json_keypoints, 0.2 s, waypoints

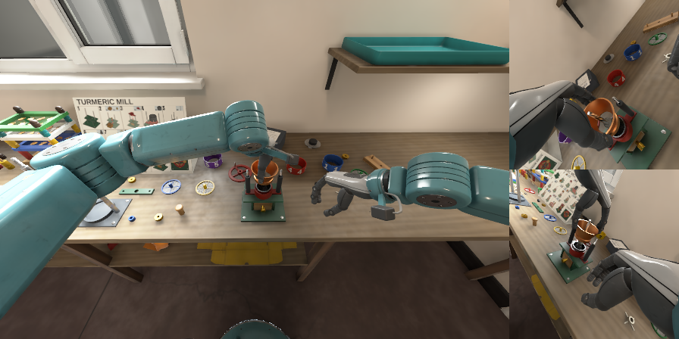R 412 -177 145, -7 23 -97, 91 41 3, 25, tips 15 27 124, 23 67 126, 6 67 126. L 514 -28 177, 1 0 -100, -97 25 -1, 72, tips 15 -7 124, 23 -98 126, 6 -91 125. Base. Head 0 45. Camera 166 0 524, 71 0 -71, 0 -100 0
{"right": {"points": [421.4, -204.2, 261.3, 391.9, -185.8, 144.2, 433.0, -167.5, 145.4], "thumb": [14.7, 26.9, 124.3], "index": [23.4, 66.5, 125.6], "middle": [6.0, 67.3, 125.9]}, "left": {"points": [513.4, -27.9, 297.1, 469.6, -16.1, 176.8, 558.8, -39.6, 177.4], "thumb": [15.4, -7.1, 124.2], "index": [23.4, -97.7, 126.0], "middle": [6.5, -91.1, 125.3]}, "base": [0.0, 0.0, 0.000], "head": [0.001, 0.785]}

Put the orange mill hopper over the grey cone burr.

{"right": {"points": [420.8, -202.6, 261.7, 391.2, -185.1, 144.5, 433.4, -166.8, 145.6], "thumb": [14.7, 27.0, 124.3], "index": [24.4, 65.7, 125.6], "middle": [6.0, 67.3, 125.8]}, "left": {"points": [512.5, -28.2, 287.7, 475.5, -18.1, 167.4, 551.2, -38.0, 168.0], "thumb": [15.3, -12.7, 124.2], "index": [23.5, -97.8, 126.0], "middle": [6.5, -85.1, 124.5]}, "base": [0.2, -0.5, 0.000]}
